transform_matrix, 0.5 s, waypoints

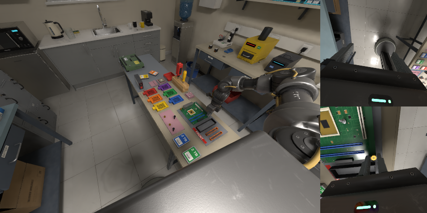R 419 -565 40, 0 -1 -100, 22 -98 1, 20. L 477 416 437, 0 0 -100, 0 -100 0, 110. Base. Camera 121 -30 705, 59 -25 -77, -39 -92 0
right matrix: 0.976 0.219 0.002 0.419 0.219 -0.976 -0.006 -0.565 0.001 0.006 -1.000 0.040; gripper: 0.020
left matrix: 1.000 0.000 -0.001 0.477 0.000 -1.000 -0.001 0.416 -0.001 0.001 -1.000 0.437; gripper: 0.110
base: 0.000 0.000 0.000

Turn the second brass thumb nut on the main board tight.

right matrix: 0.235 0.972 0.006 0.419 0.972 -0.235 -0.001 -0.566 0.000 0.006 -1.000 0.039
left matrix: 1.000 0.000 0.000 0.477 0.000 -1.000 -0.001 0.416 0.000 0.001 -1.000 0.437
base: 0.000 0.000 -0.001
